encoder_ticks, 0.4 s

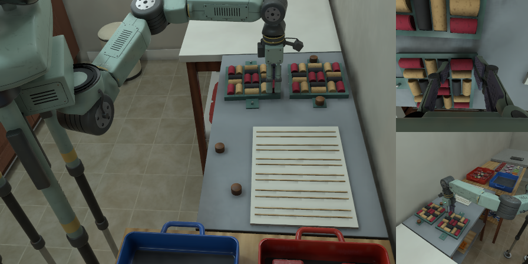R joints -54 108 93 84 72 89 -10, 788 106 44, 0 0 -100, -33 -94 0, 52. Torso joints 618. Base. Camera 372 -874 795, 12 74 -66, 96 -25 -11
1438,3273,3102,3003,2871,3064,1930,52,618,0,0,2048

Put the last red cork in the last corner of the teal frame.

1439,3281,3095,2996,2864,3073,1932,52,618,0,0,2048
